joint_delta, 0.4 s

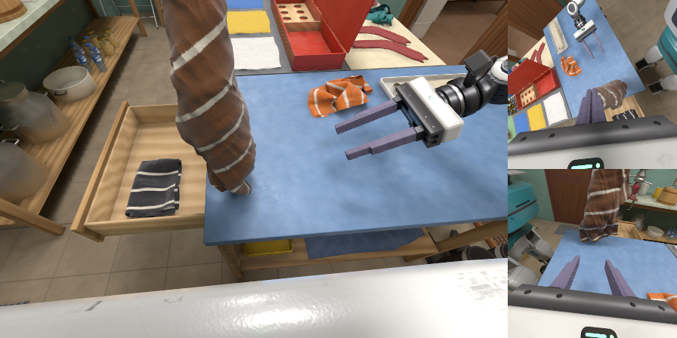R joints 63 77 -71 98 143 -68 -85, 421 -228 917, 1 86 -50, 100 -1 0, 62. L joints 118 27 -63 86 113 -98 -37, 427 28 1226, 21 -45 -87, -90 26 -36, 1. Torso joints 293. Base. Head -5 56. Camera 141 -6 1249, 56 -5 -83, -9 -100 0

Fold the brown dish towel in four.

R497513506514518503497500 L500504505500503496397499 B500500500
